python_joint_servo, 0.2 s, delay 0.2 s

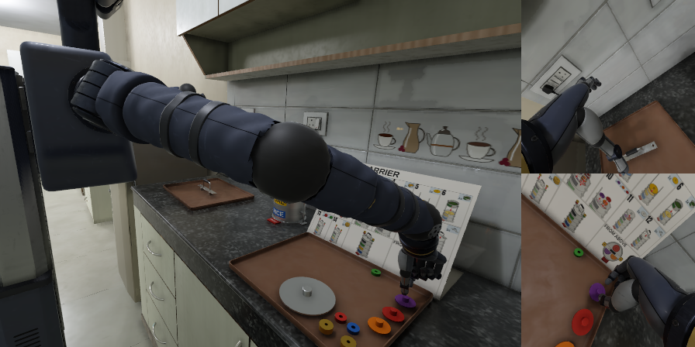R joints 60 69 -82 63 105 -32 -23, 574 -548 52, 0 0 -100, 99 12 0, 12, tips 15 28 124, 15 64 125, 7 44 74, -10 40 66, -21 39 60. L joints 74 70 -61 106 63 -66 36, 590 356 318, 17 0 -98, -98 3 -17, 96, tips 15 37 106, 21 -130 107, 4 -131 108, -13 -131 105, -30 -124 84. Torso joints 794. Base. Camera -26 -742 426, 61 76 -23, 78 -62 4
right.servo_j([1.050, 1.201, -1.439, 1.105, 1.827, -0.554, -0.408])
right.gripper.move(0.012)
right.move_thumb(0.015, 0.028, 0.124)
right.move_index(0.015, 0.064, 0.125)
right.move_middle(0.007, 0.044, 0.074)
right.move_ring(-0.010, 0.040, 0.066)
right.move_little(-0.021, 0.039, 0.060)
left.servo_j([1.298, 1.222, -1.058, 1.858, 1.095, -1.153, 0.621])
left.gripper.move(0.096)
left.move_thumb(0.015, 0.037, 0.106)
left.move_index(0.021, -0.130, 0.107)
left.move_middle(0.004, -0.131, 0.108)
left.move_ring(-0.013, -0.131, 0.105)
left.move_little(-0.030, -0.124, 0.084)
torso.move(0.794)
base.move(0.000, 0.000, 0.000)

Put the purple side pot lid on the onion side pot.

right.servo_j([1.025, 1.183, -1.428, 1.074, 1.852, -0.542, -0.443])
right.move_index(0.015, 0.066, 0.125)
right.move_middle(0.007, 0.043, 0.075)
right.move_little(-0.021, 0.039, 0.059)
left.servo_j([1.298, 1.220, -1.058, 1.858, 1.095, -1.153, 0.621])
left.move_ring(-0.013, -0.131, 0.104)
left.move_little(-0.030, -0.125, 0.084)
